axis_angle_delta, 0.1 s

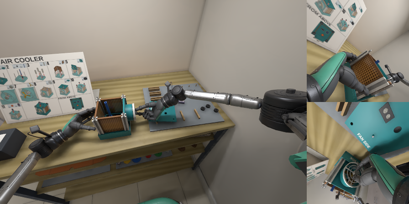R 511 -44 91, 5 100 0, 1 0 -100, 5, tips 15 34 125, 16 63 125, 7 45 62, -10 43 56, -22 41 51. L 520 162 84, -3 -100 0, -100 3 0, 96, tips 15 14 122, 22 -107 123, 4 -108 125, -13 -108 121, -28 -105 102. Base. Head -14 41. Camera 108 -20 550, 69 -18 -70, -23 -97 1

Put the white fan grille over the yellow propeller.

right position: 0.1 0.3 0.1; rotation: -0.41 -0.49 -0.77 0.9; gripper: 0.0; thumb: 0.1 1.0 -0.3; index: 0.1 -1.0 -0.3; middle: 0.0 0.0 0.0; ring: 0.0 0.0 0.0; little: 0.1 -0.1 0.0
left position: 0.2 -0.1 0.1; rotation: 0.02 0.01 -1.00 1.0; thumb: 0.0 0.0 0.0; index: 0.0 0.0 0.0; middle: 0.0 0.0 0.0; ring: 0.0 0.0 0.1; little: 0.0 0.0 0.0
base: 0.0 0.0 0.0
head: 0.1 0.0
